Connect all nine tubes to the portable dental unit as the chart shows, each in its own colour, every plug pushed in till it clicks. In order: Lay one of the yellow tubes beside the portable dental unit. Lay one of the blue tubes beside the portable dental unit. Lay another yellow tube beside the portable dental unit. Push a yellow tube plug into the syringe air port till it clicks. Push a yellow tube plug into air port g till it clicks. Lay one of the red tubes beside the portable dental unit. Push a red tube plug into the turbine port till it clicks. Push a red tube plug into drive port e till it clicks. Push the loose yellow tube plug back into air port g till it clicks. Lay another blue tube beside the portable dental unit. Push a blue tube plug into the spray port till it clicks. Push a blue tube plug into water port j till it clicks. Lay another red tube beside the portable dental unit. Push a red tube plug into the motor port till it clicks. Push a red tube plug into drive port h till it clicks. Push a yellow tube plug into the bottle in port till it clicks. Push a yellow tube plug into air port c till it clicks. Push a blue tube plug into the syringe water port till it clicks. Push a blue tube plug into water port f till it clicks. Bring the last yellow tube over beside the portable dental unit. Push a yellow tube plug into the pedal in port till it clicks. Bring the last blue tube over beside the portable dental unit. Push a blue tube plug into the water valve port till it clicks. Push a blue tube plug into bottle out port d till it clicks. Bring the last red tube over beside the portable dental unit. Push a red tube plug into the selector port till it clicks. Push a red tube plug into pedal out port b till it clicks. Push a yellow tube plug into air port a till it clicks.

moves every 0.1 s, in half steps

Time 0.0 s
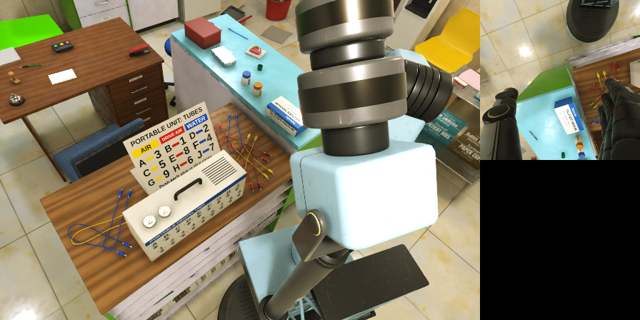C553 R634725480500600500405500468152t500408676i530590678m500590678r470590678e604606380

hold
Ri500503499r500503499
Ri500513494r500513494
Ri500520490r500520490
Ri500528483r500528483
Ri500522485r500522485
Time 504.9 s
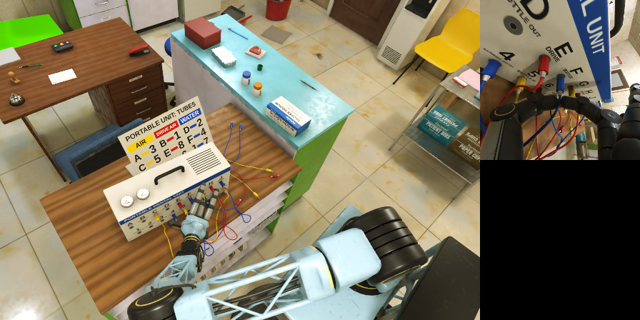C553 R480798406501531595545415527003t500485657i530623658m500511658r470624657e476680277

R496500507t500499501
R495500511t500501501m500500501
R495498511t500505500m500495500
R495496509t500501500e501506499
R495498509m500499500e501506499
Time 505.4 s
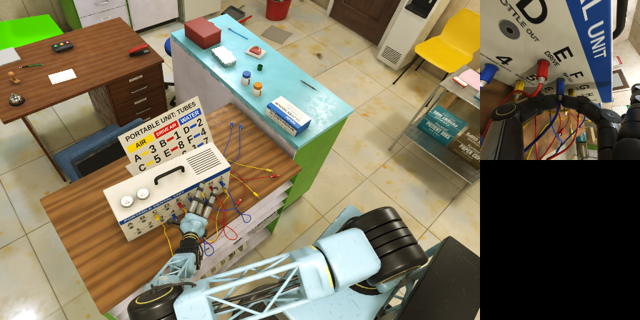C553 R479798408501531595546415527002t500485658i530625657m500511660r470625656e476681278

R493498510t500506497i500497503m500491495r500496503e499502504
R492500514t500512493i500493506m500483489r500493506e497500509
R490500516t500516491i500493506m500477485r500493506e496498513
Ri500492506r500492506
Rt500511494i500492506m500484491r500492506
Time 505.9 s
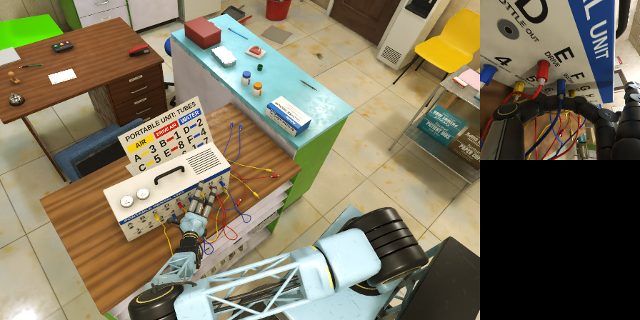C553 R479798409501531595545415527000t500490655i530616664m500506656r470616664e475681279

Ri500492506r500492506
Rt500511494i500492505m500483490r500492505
Ri500492505r500492505
R490498513i500492505r500492505
R490498516i500492505r500492505
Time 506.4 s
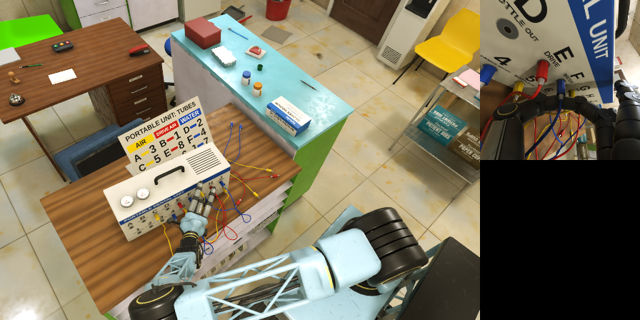C553 R479798409501531595546415527000t500490655i530604672m500506656r470604672e476682279

R489500517i500493504r500492504
R489500517
Rr500496502
Rr500497501
Ri500497501
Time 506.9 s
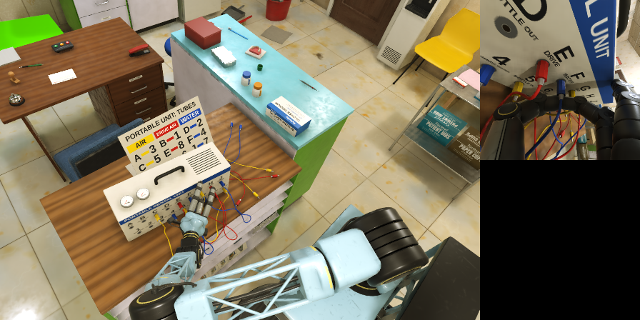C553 R479799409501530595546415526000t500490654i530600674m500506656r470596676e476682279

hold
hold
R490498516i500495502
R489498517
hold
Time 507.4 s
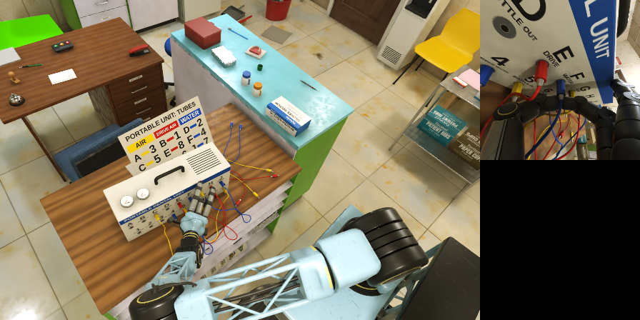C553 R479799410501530595546415526000t500490655i530599674m500507656r470595676e476683280

R489500517
hold
hold
hold
R495500509t500509496i500498501m500485492r500503499
R499500501t500498500i500506497m500498498r500514493
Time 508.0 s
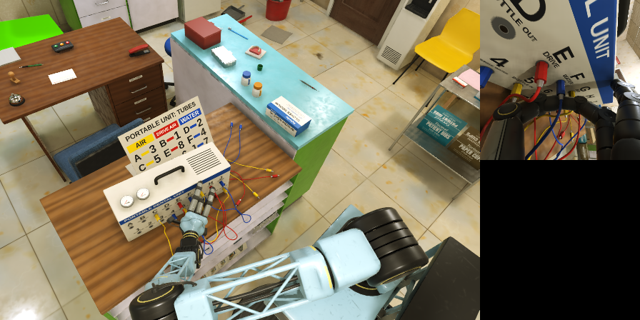C553 R479799410501529596546415525000t500490655i530599674m500507656r470595676e476683280

R504500493t500487502i500519488m500513502r500521488
R511498483494500500500t500483503i500522485m500518503r500516490
R516494474492500506500i500519486m500517503r500516489e508486466
R516492471489498512500i500510492r500512490e513486452
R509490473483498520500t500496500m500504501r500509493
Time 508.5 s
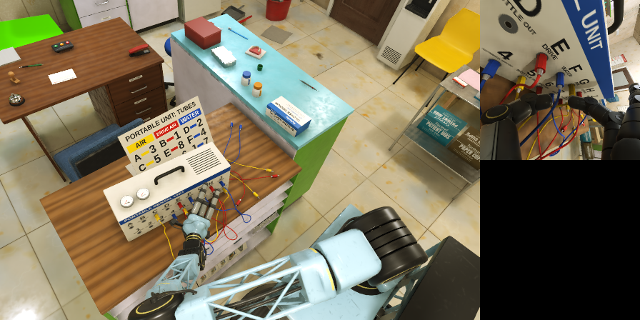C553 R482798405499534594550419530027t500474658i530623658m500525660r470621660e477681273

R505488477479500524500
R504486482478502526500e500460486
R507488481478502526500e481432529
R505488480476502524500
R504488482475502526500
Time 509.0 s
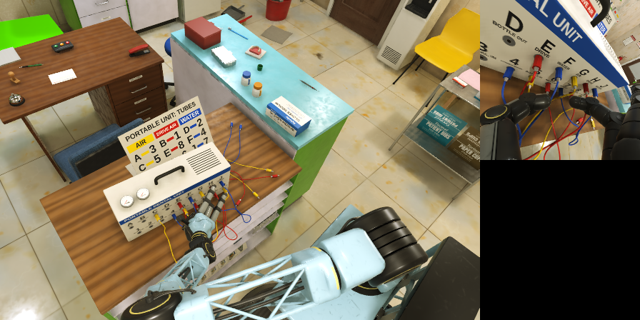C553 R483795399489551585567440544030t500472658i530624657m500526660r470625657e476667274

R505486480475502526500
R505482483474502525500
R505474486472502523500e487400612
R507466487469502520500e497392619
R508458489468504519500
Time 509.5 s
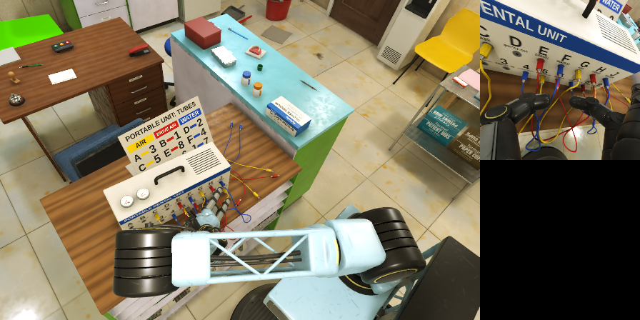C553 R484789393478567571579469553030t500472658i530624657m500526660r470625657e471640300

R508452491466504518500
R508452494468502516500
R508452494469502515500
R507462496475502512500e543416602
R504474499482502507500e534444571
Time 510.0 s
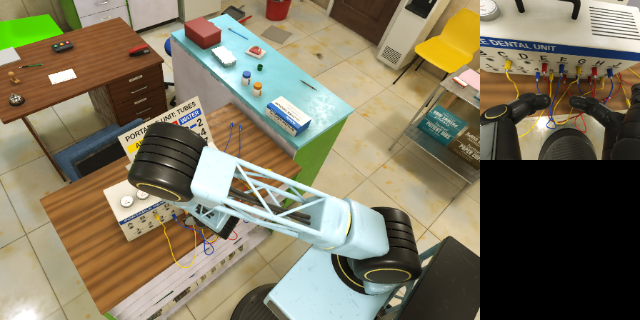C553 R486777391470580552583495555030t500472658i530624657m500526660r470625657e480612332

R501486499489500503500e523466545
R499492501e513484524
Re506494511
R501498501499500501500
hold
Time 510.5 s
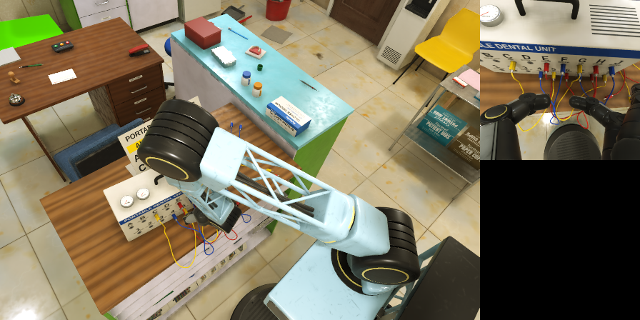C553 R486775390469582548583500555030t500472658i530624657m500526660r470625657e483608338

hold
R502514507508500500500t500503500m500498500e480532475
R504532513517498500500t500506500m500495500
R505548518527498498500m500495500e457594464
R508558524532500498500t500501500m500498499e460614478
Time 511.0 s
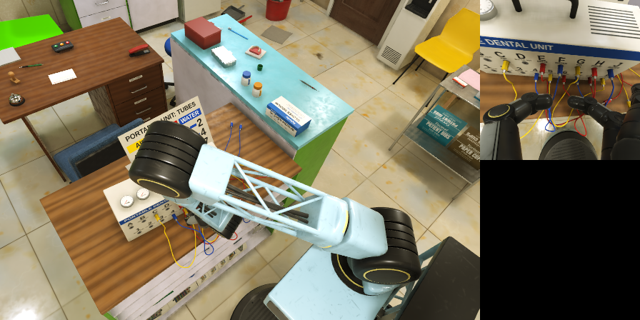C553 R487781393468576556583493556022t500477658i530624657m500522660r470625657e477620333

R510568527535500498500t500505498i500496504m500491496r500497502e466628498
R510576527535500498500t500501500i500501500m500498500r500499500e473636510
R506578523527500498500t500502499i500499501m500495499r500499500e482626507
R500578520517500500500t500506497i500497503m500489496r500495504e487608499
R496576516t500499500i500502498m500502501r500502499e494594500
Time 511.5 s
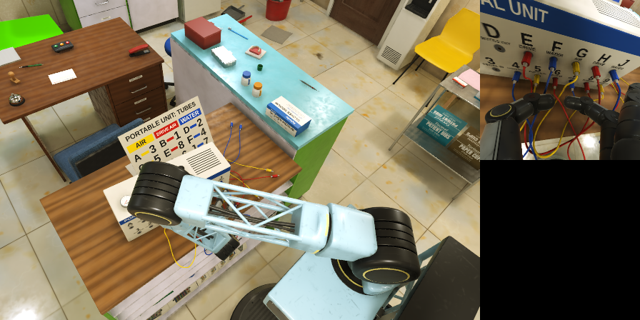C553 R488801400470560574583478552011t500480657i530622660m500514658r470622659e471652334

R495574514t500498501
R489560517t500496502i500503497
R486542523t500497502i500501499
R484526526
R485516524e502510507
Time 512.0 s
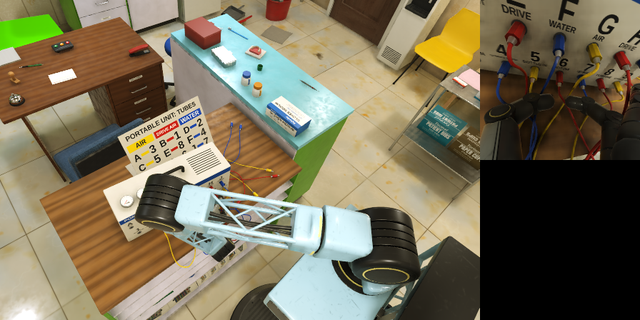C553 R485815406470559575583478551017t500478657i530625657m500519660r470625657e471666338

R489508517e501506504
R493502510
R493500507
R494500506t500498502
hold
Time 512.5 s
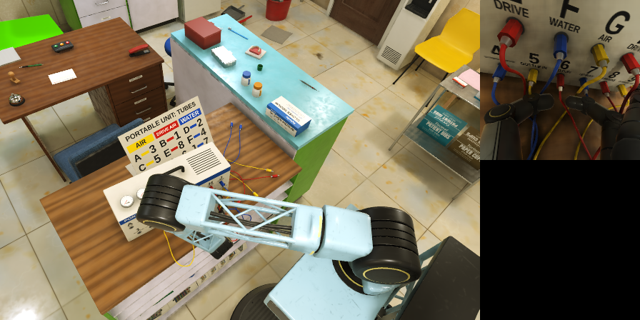C553 R484816408469559574583478552018t500478658i530625657m500519660r470625657e471667338

hold
R496500507t500501500
R495500511t500504498i500497502m500496498r500499501
Rt500502499i500499500m500499500r500500499
R496500507t500504500m500496500
Rt500503501i500502499m500497501r500501499
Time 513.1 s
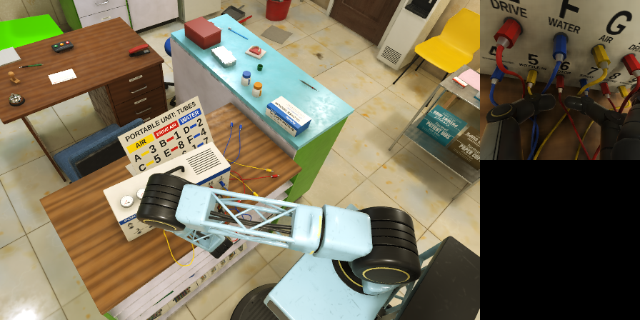C553 R483816409469559574583478552013t500481657i530624657m500517659r470622659e471667339

Rt500503501i500501500m500496501
Rt500504498i500498503m500492496r500501499
Rt500499501i500498501m500499500r500502498
Rt500501500i500498501m500497499
Rt500503499i500496504m500494498r500498501
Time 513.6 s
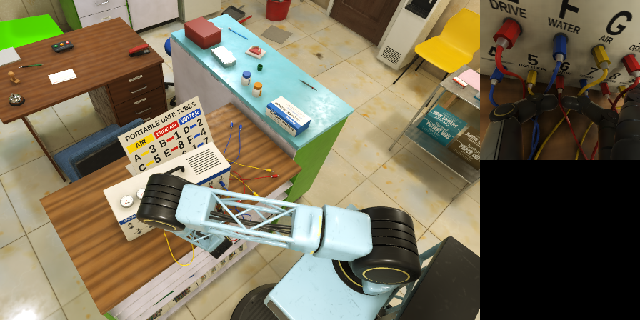C553 R483816409470559575583478551004t500484657i530622659m500512659r470621660e471667339

R493500510i500493506r500494505
R489500514t500505498i500492506m500492496r500493506
R489498517t500509496m500487493
R488498519t500512494i500493505m500481489r500496503
R488500519t500512494i500492506r500495504
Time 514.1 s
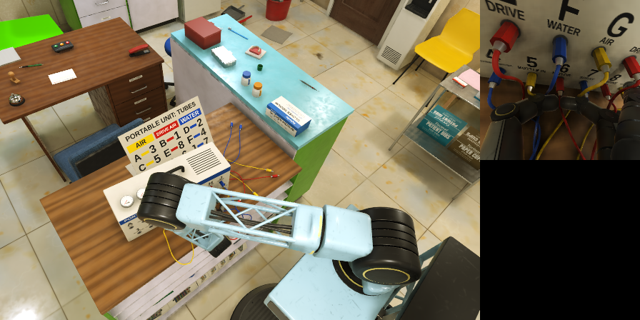C553 R483816410470559575583478551000t500487655i530615665m500508656r470615665e472667339

R488500519i500492505r500494504
R486500520i500492505
R486502520i500492505r500497502
R485502519i500492505
Ri500492505r500501499
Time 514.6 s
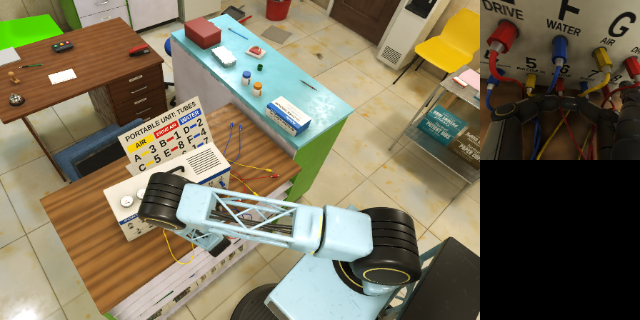C553 R482817410470559575583478550000t500488654i530611668m500508656r470606671e472667340

Ri500492505
Ri500492505
Ri500492505
Ri500492505
Ri500492505
R488500519i500492504r500503498
R492500511t500508497i500499501m500487494r500508495
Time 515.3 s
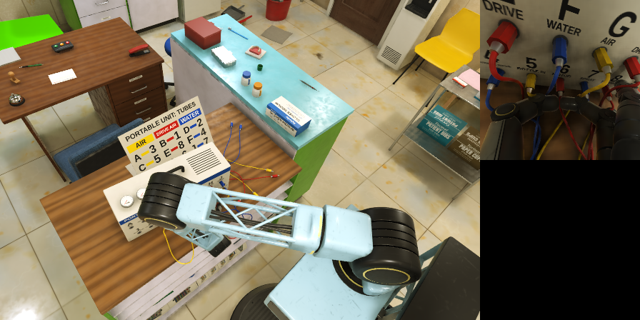C553 R482817410470559575583478551000t500488654i530604672m500508656r470604673e472667340

R499500504t500502501i500511493m500497500r500517488
R499500504t500493504i500516489m500509504r500514490
R497500506t500489503i500515489m500513504
Rt500488503i500514488m500514503r500505495
Rt500489502i500511490m500508501r500505495
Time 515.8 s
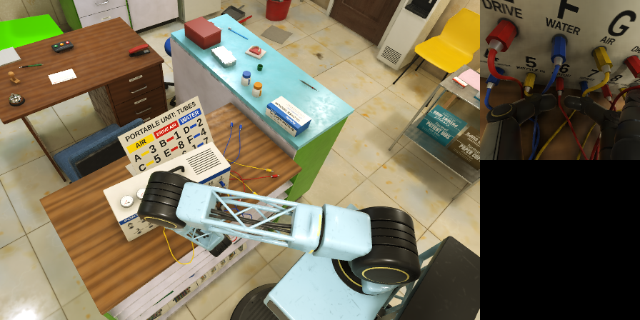C553 R483817410470559575583478551015t500481657i530623659m500519660r470618663e472667340

Rt500491502i500507493m500502500
R496498501i500507493m500499500r500504497
R500498492t500492502i500505495m500501500e497500486
R505498480i500503497
R512488459t500494502i500497503r500505496
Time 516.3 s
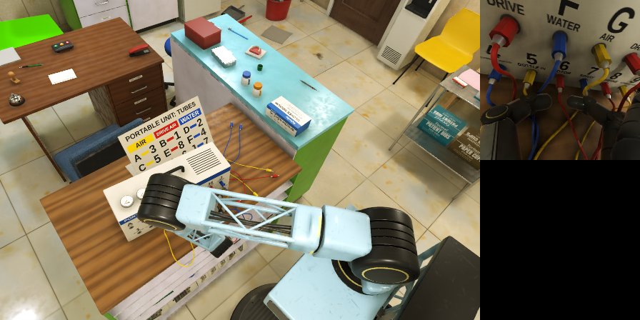C553 R484817408469560574582478552025t500473658i530630651m500522660r470620661e471667339

R516472443t500496502i500495505r500505496
R512446439494500500500i500495505r500504496
R502422443489500503500t500501500e497404477
R494404458482500505500t500505499r500503497e502384463
R488398472477500506500r500503497e506370448
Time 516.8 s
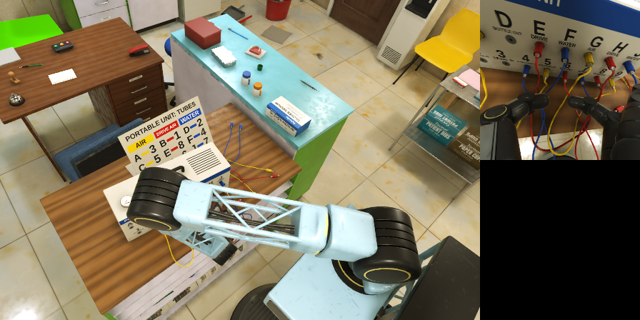C553 R485801394468565569583484554028t500471659i530625657m500522660r470621660e470648331

R487394479475500506500t500504499e516366443
R487394482475500503500r500504496e526366450
R491412486479502502500e532386478
R493436490484502502500e531410508
R496464496492500503500e520446514
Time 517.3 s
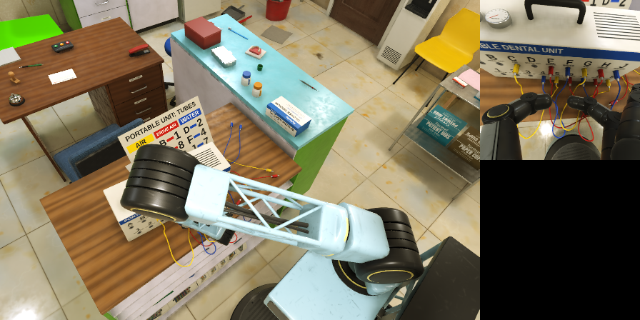C553 R482776389465576555584498555024t500475658i530625657m500522660r470621660e477616323

R499484499496500501500
hold
hold
hold
R499496501496506496500
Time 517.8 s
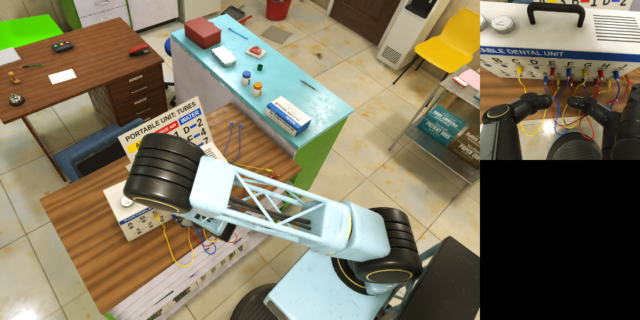C553 R482774388465577554583500555024t500475658i530625657m500522660r470621660e478613324

R499492501490512493500
R497488503484518488500
R499486504483524483500
R497484503481528482500
R496484501483530481500
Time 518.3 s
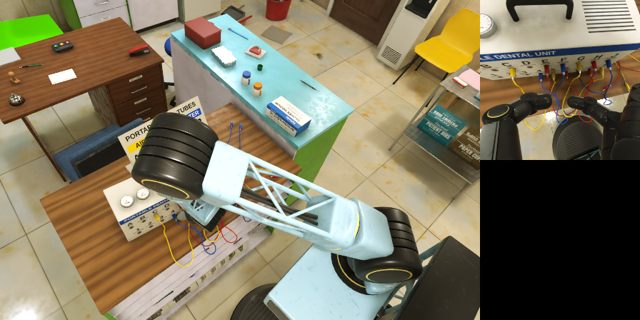C553 R482772389483586547592496539024t500475658i530625657m500522660r470621660e484602325

R497484503483530481500
R500484506484532482500
R507484515487534485500
R516486524488534489500
R529490533491536495500
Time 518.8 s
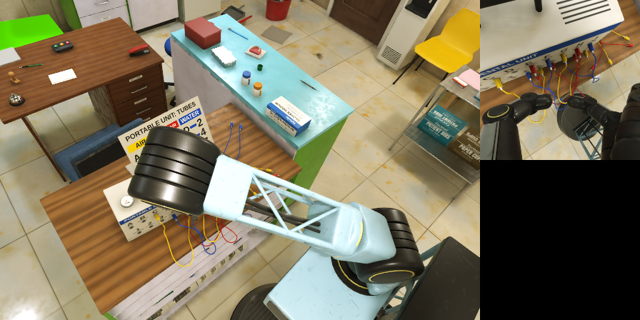C553 R484768391508593536599487511024t500475658i530625657m500522660r470621660e484600317

R539494543494538497500
R548496551494536503500
R552496558496536507500
R561498564497536511500
R564498567499536513500e535478611
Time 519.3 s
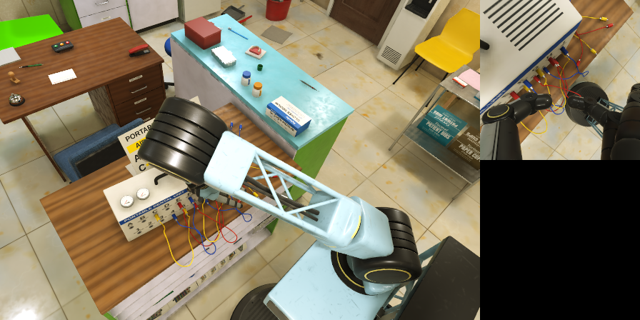C553 R497767405515595527597491476024t500475658i530625657m500522660r470621660e487599334

R564498567497534514500e539482607
R564498567497534514500e542486601
R565500565499536513500e543490597
R565500565499536513500e547492592
R563500564496534513500e553492592
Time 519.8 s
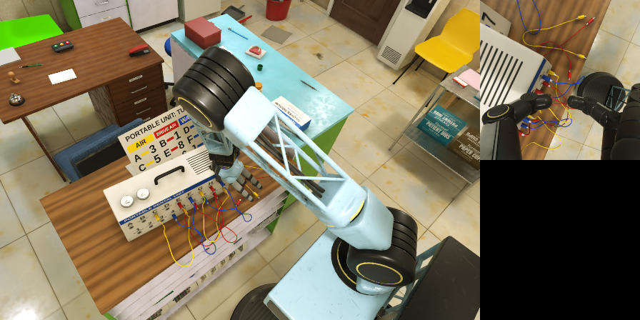C553 R514767424511597521584502445024t500475658i530625657m500522660r470621660e498595361

R562498565496534513500e555494589
R562498568497536511500
R564500567497536511500
R563500564496536510500
R564498567495536511500
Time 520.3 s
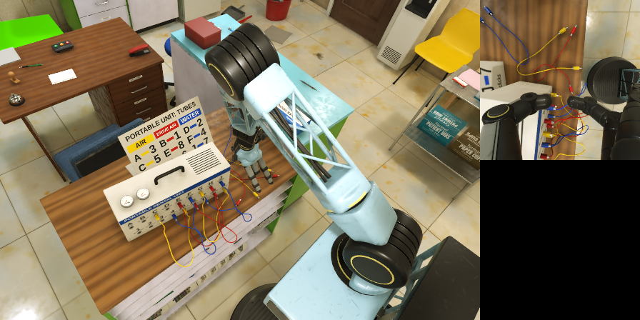C553 R531767442507599514559508420024t500475658i530625657m500522660r470621660e510596381

R564500567496536510500
R564500567496536510500
R562500565495536509500
R562502565495536509500
R559508563496536507500
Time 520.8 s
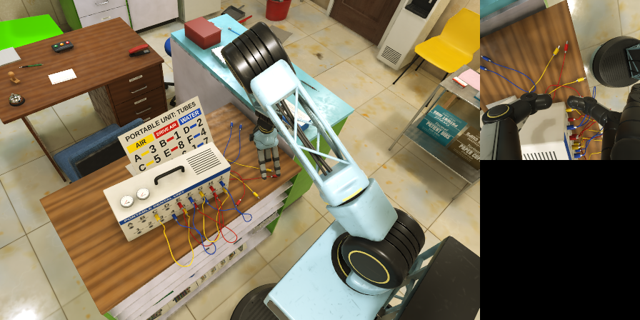C553 R548767460501600508528507404024t500475658i530625657m500522660r470621660e518603396

R558520558494536506500
R552538553493536504500
R545556549493536504500
R532580536494534503500
R523598522496530501500
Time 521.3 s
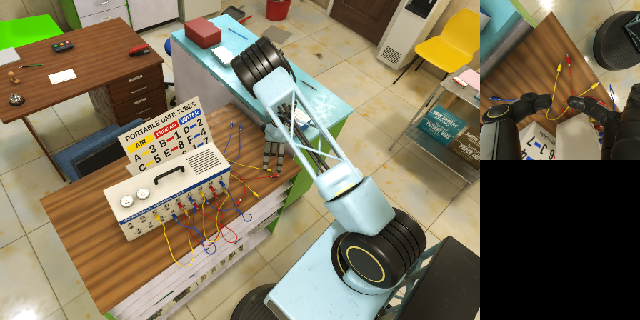C553 R561780474499600500493500400024t500475658i530625657m500522660r470621660e523622410

R510604510497524500500
R501600501497520500500e499594524
R500580500499514499500e499574516
R499558499499508499500e502550510
R500530500500504500500e503524506
